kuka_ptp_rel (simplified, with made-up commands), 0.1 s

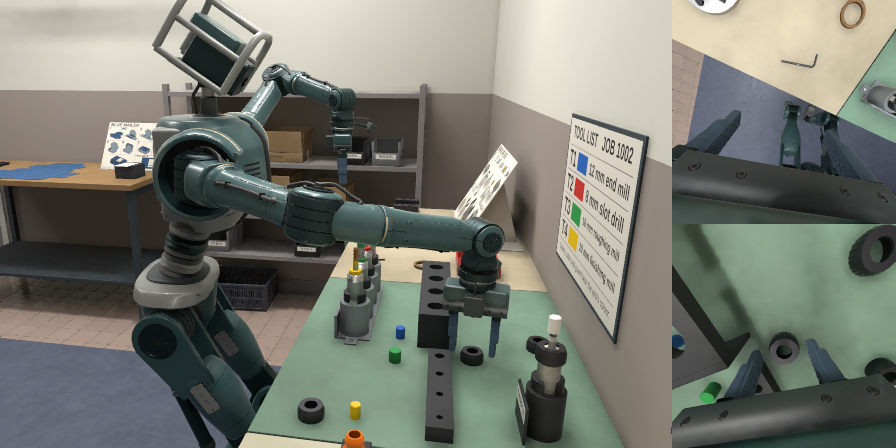R joints 85 48 -98 66 -88 79 -50, 558 -374 30, 0 0 -100, 93 -38 0, 59. L joints -27 127 42 125 122 -79 54, 341 239 231, 0 0 -100, 0 -100 0, 110. Torso joints 393. Base. Camera 286 -1251 512, 2 96 -27, 100 -3 0

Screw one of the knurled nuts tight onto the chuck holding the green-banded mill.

R: PTP_REL {A1 -0.45, A2 -0.17, A3 -0.05, A4 -0.27, A5 -0.07, A6 -0.46, A7 -0.08}
